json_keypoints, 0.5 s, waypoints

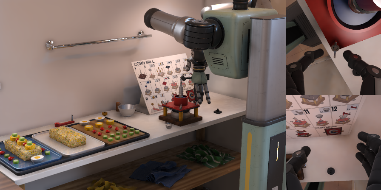R 577 -298 215, 25 0 -97, 0 -100 0, 91, tips 0 -55 145, 23 54 147, 0 54 147, -23 54 147. L 353 -87 107, -6 4 -100, 86 -50 -7, 38, tips 0 29 145, 23 -102 130, 0 -27 146, -23 -100 132. Base. Camera -1203 1620 748, 73 -63 -26, -65 -76 0
{"right": {"points": [547.2, -298.2, 331.3, 576.9, -242.2, 215.2, 577.0, -353.7, 215.0], "thumb": [0.0, -55.4, 144.9], "index": [23.0, 53.8, 146.6], "middle": [0.0, 53.8, 146.7], "ring": [-23.0, 53.6, 146.8]}, "left": {"points": [359.9, -91.7, 227.1, 377.9, -101.8, 105.4, 328.4, -72.9, 109.3], "thumb": [0.0, 28.6, 144.7], "index": [23.0, -101.8, 129.7], "middle": [0.0, -26.6, 146.4], "ring": [-23.0, -99.7, 131.8]}, "base": [0.0, 0.0, 0.000]}

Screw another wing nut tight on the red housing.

{"right": {"points": [547.2, -297.6, 331.5, 576.9, -241.5, 215.3, 577.0, -353.5, 215.2], "thumb": [0.0, -54.9, 144.9], "index": [23.0, 54.1, 146.6], "middle": [0.0, 54.9, 146.6], "ring": [-23.0, 54.0, 146.8]}, "left": {"points": [335.8, -91.7, 228.7, 361.1, -106.7, 108.8, 311.3, -77.6, 108.5], "thumb": [0.0, 28.8, 144.6], "index": [23.0, -102.0, 129.5], "middle": [0.0, -26.8, 146.3], "ring": [-23.0, -103.9, 127.6]}}
